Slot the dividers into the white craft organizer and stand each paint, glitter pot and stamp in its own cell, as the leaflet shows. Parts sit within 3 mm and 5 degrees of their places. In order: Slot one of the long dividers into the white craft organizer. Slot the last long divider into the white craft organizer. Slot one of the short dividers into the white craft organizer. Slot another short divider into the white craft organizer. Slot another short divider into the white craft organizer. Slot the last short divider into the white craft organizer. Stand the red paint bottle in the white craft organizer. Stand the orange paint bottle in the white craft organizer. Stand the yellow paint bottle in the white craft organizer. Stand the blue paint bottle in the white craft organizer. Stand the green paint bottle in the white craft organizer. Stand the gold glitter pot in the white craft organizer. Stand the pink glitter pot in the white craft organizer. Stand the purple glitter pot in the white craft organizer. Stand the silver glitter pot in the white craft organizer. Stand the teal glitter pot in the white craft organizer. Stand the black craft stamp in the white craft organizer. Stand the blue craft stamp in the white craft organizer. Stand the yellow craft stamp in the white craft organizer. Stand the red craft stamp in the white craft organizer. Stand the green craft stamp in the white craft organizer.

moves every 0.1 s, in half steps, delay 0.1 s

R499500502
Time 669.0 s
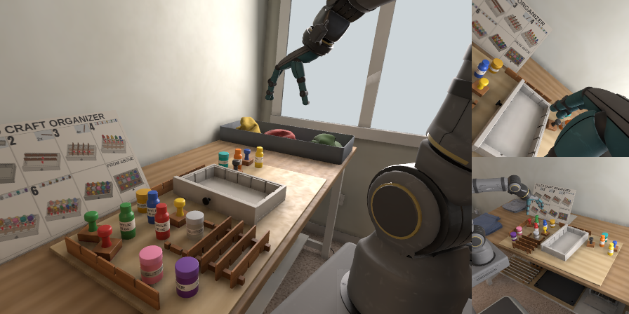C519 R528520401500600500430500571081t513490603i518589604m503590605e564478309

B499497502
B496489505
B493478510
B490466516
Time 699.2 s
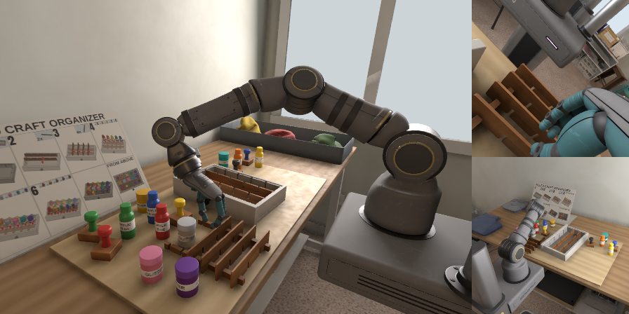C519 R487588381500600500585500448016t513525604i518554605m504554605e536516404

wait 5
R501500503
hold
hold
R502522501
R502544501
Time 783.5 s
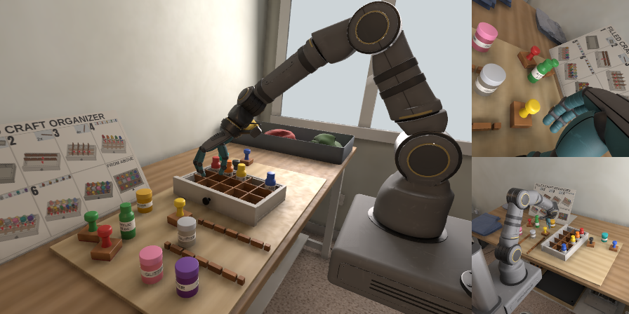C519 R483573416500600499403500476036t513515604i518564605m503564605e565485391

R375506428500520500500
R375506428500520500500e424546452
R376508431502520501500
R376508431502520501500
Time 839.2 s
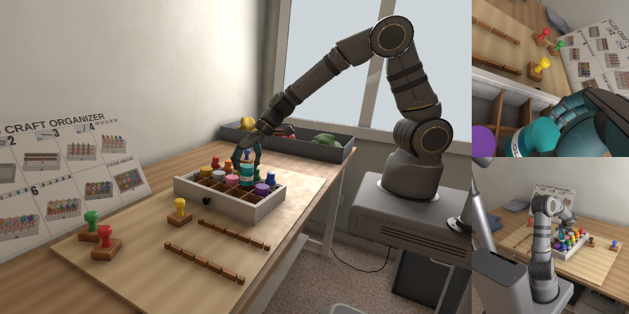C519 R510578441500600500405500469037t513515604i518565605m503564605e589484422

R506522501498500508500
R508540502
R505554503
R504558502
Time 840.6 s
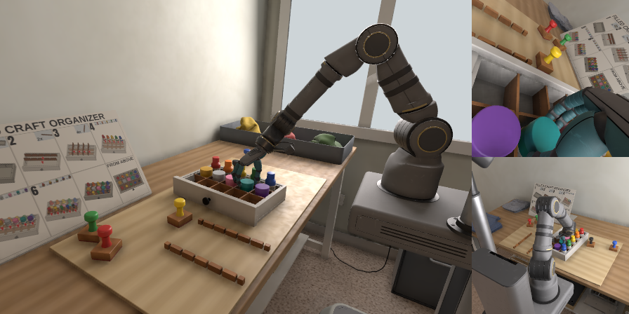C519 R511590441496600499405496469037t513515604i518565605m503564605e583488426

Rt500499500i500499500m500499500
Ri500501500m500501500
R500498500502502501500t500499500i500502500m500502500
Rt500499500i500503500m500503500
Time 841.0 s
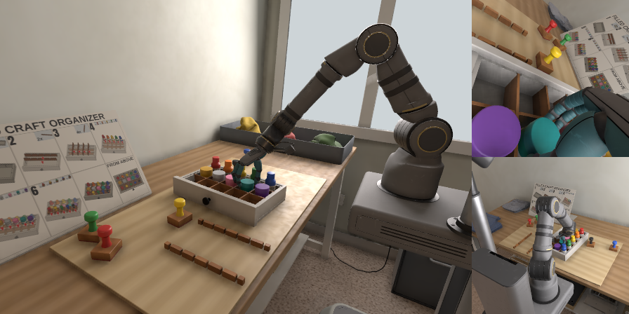C519 R511590441496600499405496469040t512513604i518566605m503565605e584488426

R500492500500502500500t500498500i500503500m500503500
R499466502500500500500t500493500i500506500m500506500
R499436506
R497412523500510500500i500503500m501504500
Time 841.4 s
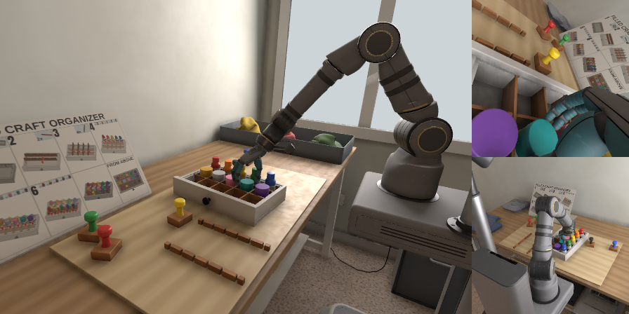C519 R511588441496600500405496469049t512509604i518571605m503570605e584487425

R495406547498522499500
R488428577499536497500
R482458604499542497500
R478490620500546496500
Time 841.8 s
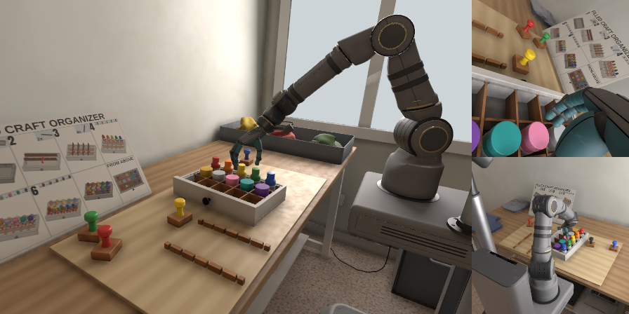C519 R509575448496600500402497481054t512506604i518572605m504572605e591483424

R478510629499548497500
R478520629499548497500
R478526629501548498500
R478528625501548498500e441550520
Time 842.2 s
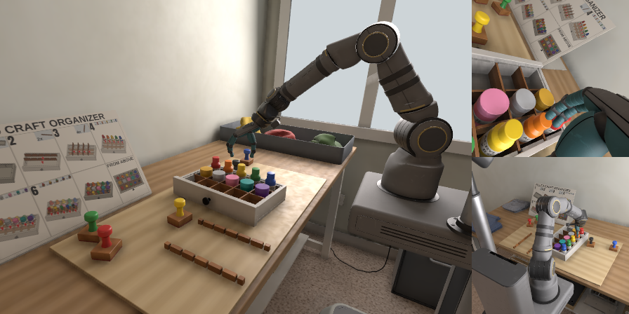C519 R506576468499600500400499507054t512506604i518572605m504572605e585487427

R478530620501546498500
R481526601500540500500
R487520579500530500500
R492512548500518500500
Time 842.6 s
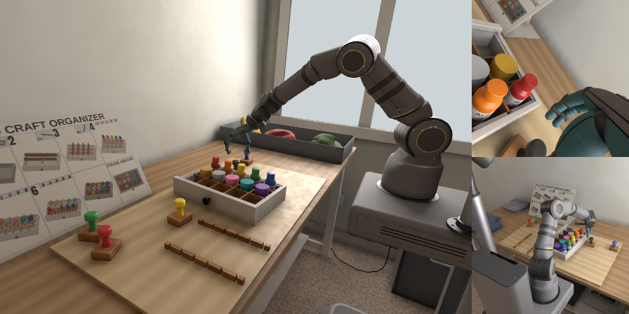C519 R503580486500600500405500531054t512506604i518572605m504572605e576495430

hold
hold
hold
hold
hold
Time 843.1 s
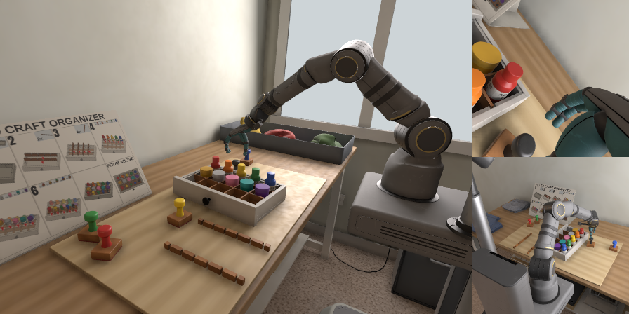C519 R502581491500600500407500536054t512506604i518572605m504572605e573498432

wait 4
R500524500t500506500i500494500m500495500
R500546500500502500500
R500558500t500506500i500495500
R500552500t500503500m500500501
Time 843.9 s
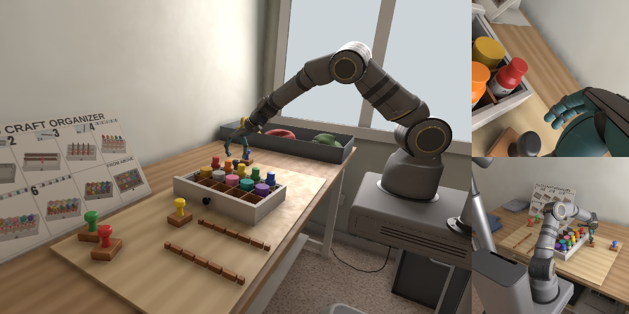C519 R502586491500600500407500537045t512510604i518567605m504568605e573499433

R502536501t501508499i500495500m500498500
Rt500501500i500499500m500499500
Rt501508499i500494499m500496499
Rt500498500i500502500m500499500
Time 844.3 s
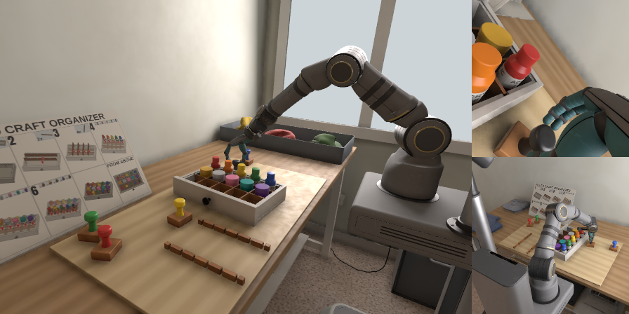C519 R502591491500600500407500537038t513515604i518564605m504567605e571502435

hold
hold
Rt500505500i500494500m500495500
Rt500510500i500488500m500489500
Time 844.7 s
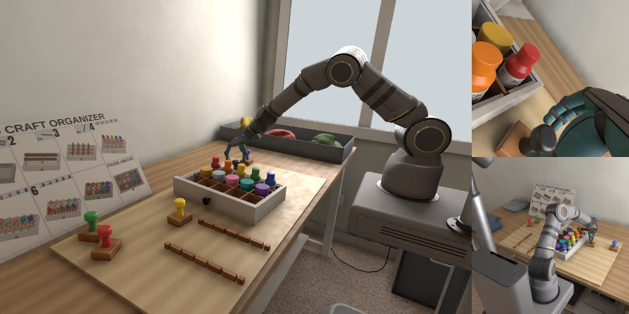C519 R502591490500600500407500537039t513514604i518566605m504566605e571502435

Rt500502500i500499500m500499500
Rt500508499i499496499m500498499
Rt501514497i499492498m500497499
Rt501519495i499488497m500494498
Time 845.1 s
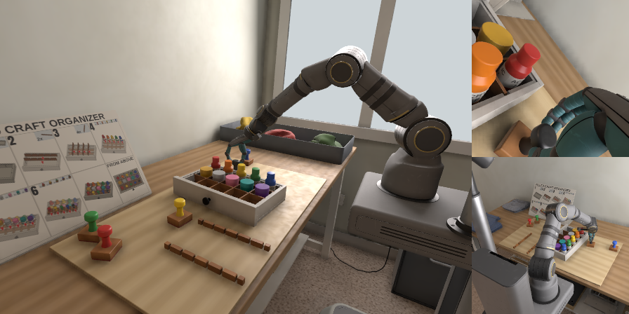C519 R502591490500600500407500537026t513521604i518559605m504560605e571502435

Rt501516495m500495499
Rt501516495i500487497m500495499
R499482502
R500450500
R501410494500502500500t502516495
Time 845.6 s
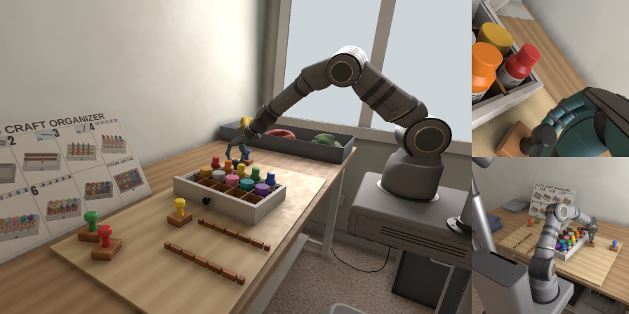C519 R502591490500600500407500537022t513523604i518558605m504558605e571502435

R503380481500508500500e528454445
R508372456500512500500e536446429
R512376431500514500500e548442417
R516396404500514500500
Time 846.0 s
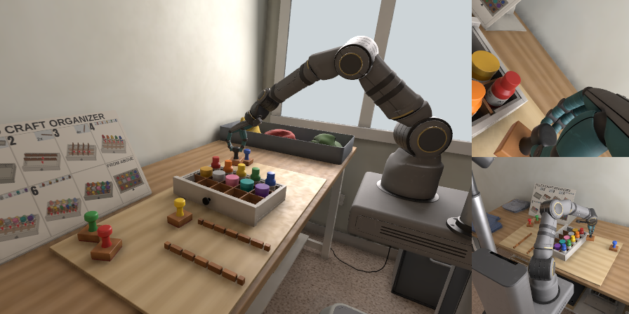C519 R502575488500600500408500540022t512523604i518558605m504558605e575495428

R521422382500514500500
R522452364498514499500
R524478356498514499500
R524498351498516499500e558486402
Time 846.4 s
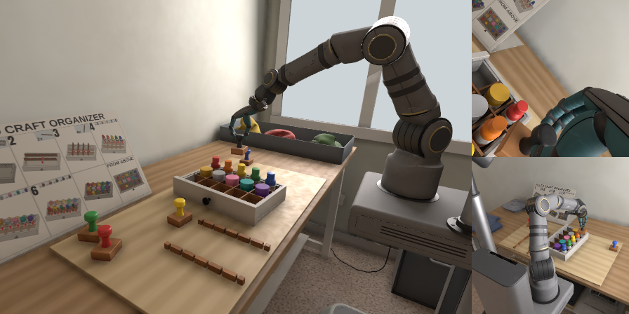C519 R505561471499600500412499547022t512523604i518558605m504558605e585486414

R524510351500516500500
R524520351501514498500
R524528351501514498500
R523542358500514500500
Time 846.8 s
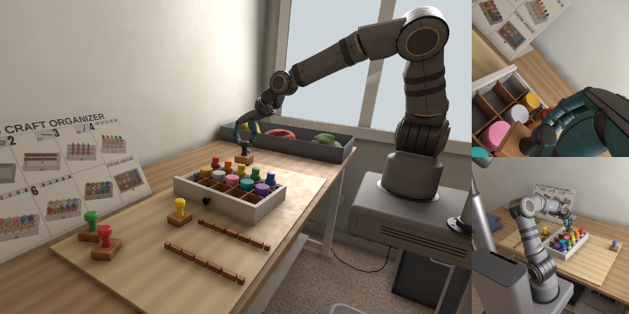C519 R508562447499600500416500554022t512523604i518558605m504558605e594485398

R520556367500514500500
R517566393500514500500
R512568427498510499500
R509556459498508499500
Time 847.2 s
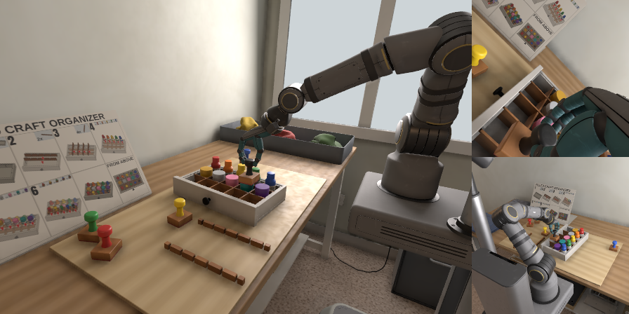C519 R511569425500600501420499560022t512523604i518558605m504558605e599492381

hold
Rt504516495
hold
hold
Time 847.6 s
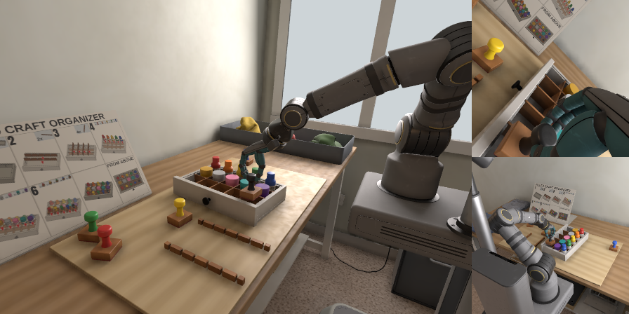C519 R512576420500600500422500563022t513523604i518558605m504558605e599495377

hold
hold
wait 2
Rt501516495
hold
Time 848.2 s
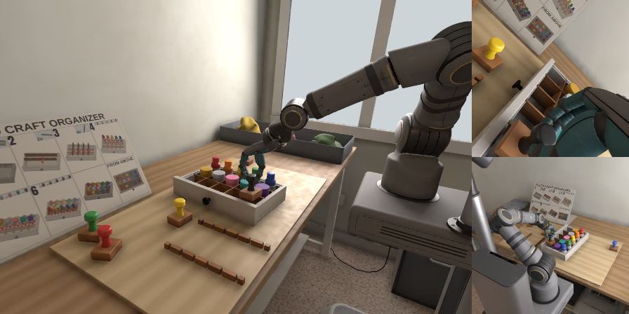C519 R512577420500600500422500563022t514523604i518558605m504557605e599495377

hold
R501510503504500502500
R504524502505500503500
R504544500
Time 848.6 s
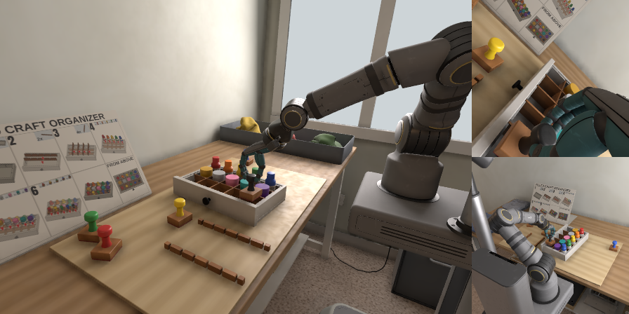C519 R512577420500600500422500563022t514523604i518558605m504557605e599496377

R504556502
R502556501
R502548501
R501534503
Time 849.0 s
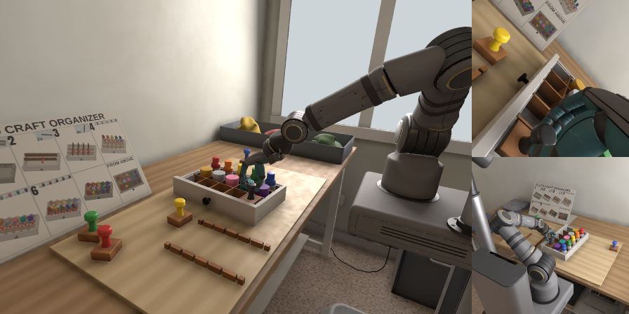C519 R513585420499600502422498563022t514523604i518558605m504557605e596498375

R501520503
R501510503
hold
hold
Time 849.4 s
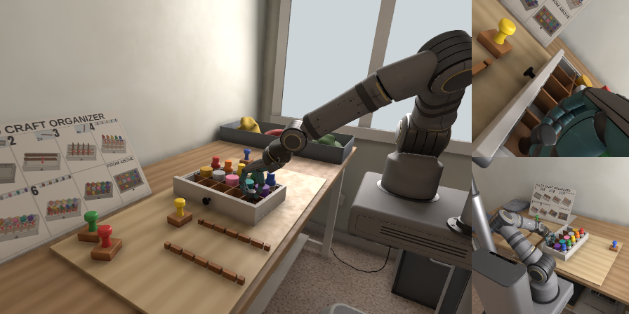C519 R513589420499600502422498563022t514523604i518558605m504557605e594499375

hold
Rt500508498i499494498m500498499
Rt500501500i500499500m500499500
R499500502500502500500t500499500i500501500m500501500
Rt500499500i500502500m500502500
Rt500499500i500502500m500503500
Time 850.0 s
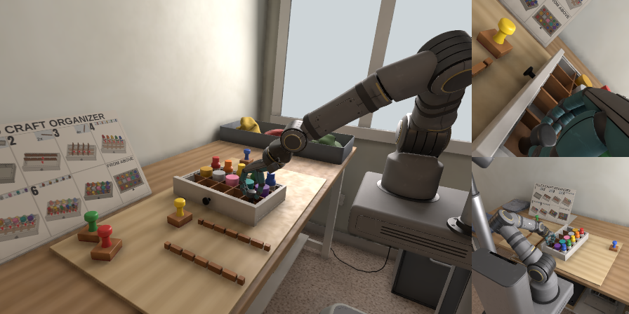C519 R513589420499600502423498563025t514521604i518559605m504558605e594499375

R501496503500502500500t500498500i500503500m500503500
R501470507500500500500t500492500i500506500m500506500
R499442518500498500500i500505500
R500428550500500500500
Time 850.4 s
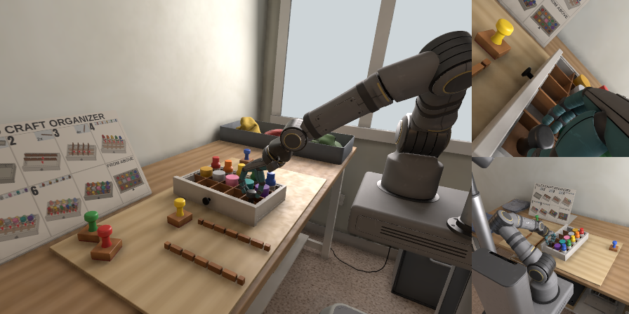C519 R513587420499600503423497564035t513516604i518564605m503563605e594499375

R500432589500504500500t499498500e498462546
R501450619498506499500e476462565
R501468637498508499500
R501482644498508499500
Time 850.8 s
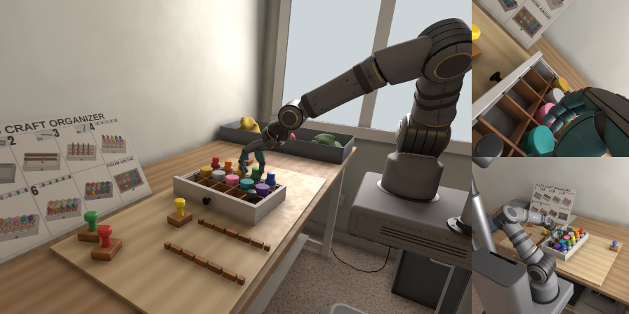C519 R513577433499600502424498565040t513513604i518566605m503565605e595494381

R502492647500508500500
R502498647500508500500
R502502647499508502500
R502504647499508502500
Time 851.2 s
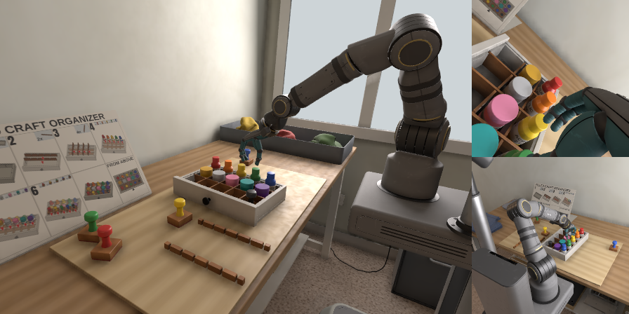C519 R513576456500600502427499568040t513513604i518566605m503565605e588489396

R502506647499510502500
R501508649499510502500
R501510649500510500500
R502510647500508500500
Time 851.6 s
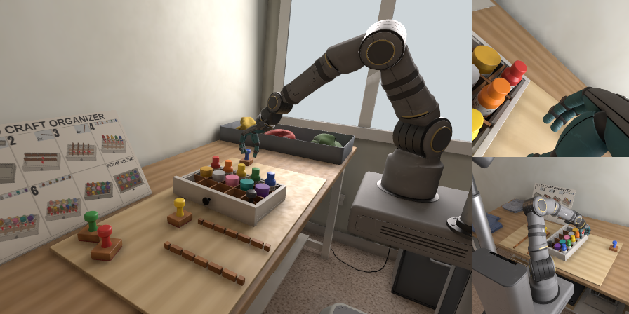C519 R513577479500600501430499572040t513513604i518566605m503565605e581490412

R502512647500508500500
R503512645499508502500e467546591
R502512647499508502500
R504512643499508502500
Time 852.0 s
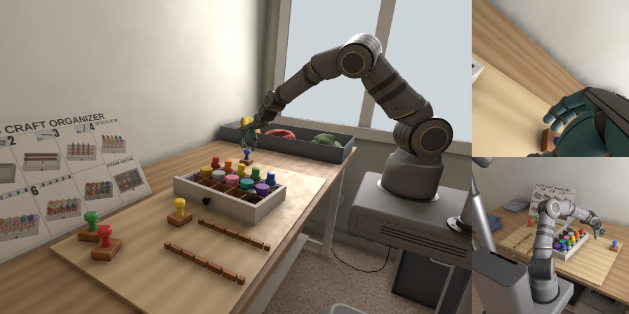C519 R513579502500600501434500575040t513513604i518566605m503565605e575495427

R504510636499508502500
R503510616
R502508588500506500500
R500506555
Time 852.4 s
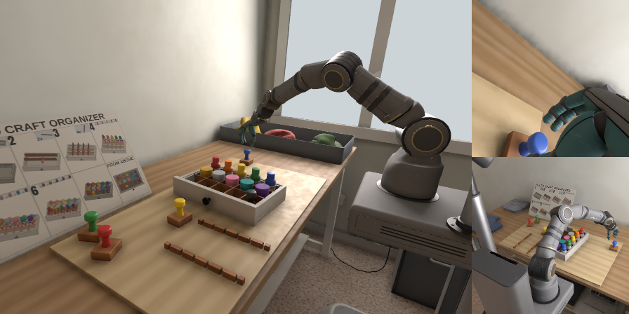C519 R514581523500600500437500577040t513513604i518566605m503565605e571505441

R501502528
hold
hold
hold
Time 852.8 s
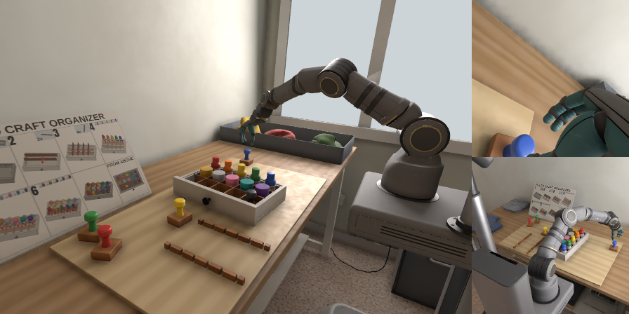C519 R514581528500600500438500578040t513513604i518566605m503565605e570510445

R500524500
R498546499
R500560500
R498554499
R500538500
